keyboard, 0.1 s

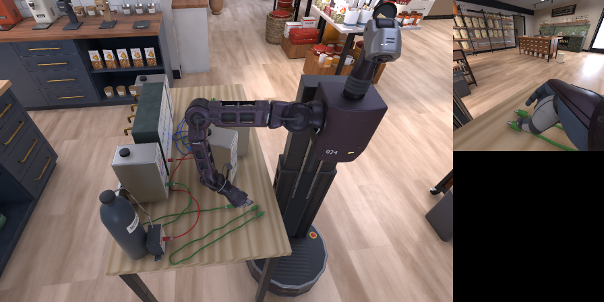R 89 871 579, 56 76 33, 53 -3 -84, 16, tips 13 20 104, 13 59 105, 6 37 62, -8 34 55, -18 33 50. Base. Camera 1830, 0 71 70, 100 0 0

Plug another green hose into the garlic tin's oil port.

> f12
